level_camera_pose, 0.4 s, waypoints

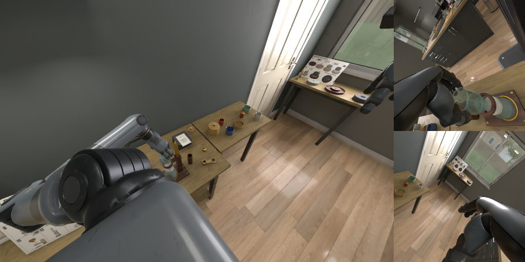R 426 175 278, 0 100 0, 77 0 64, 96, tips 17 -13 122, 29 106 123, 6 107 125, -18 107 121. L -173 588 402, 13 96 24, -85 -2 53, 46, tips 16 -13 124, 26 -77 125, 6 -74 125, -13 -42 57. Base. Head 50 46. Camera 1642, 0 72 70, 100 0 0
R606544319500600500577500564096t500500500i500500500m500500500r500500500 L457647350513596524415498553046t500500500i500500500m500500500r500500500 B500500500 E500500

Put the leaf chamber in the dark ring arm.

R607544319 L457648350513597521415499553031t502481497i499510499m500509498r500501500 E499500
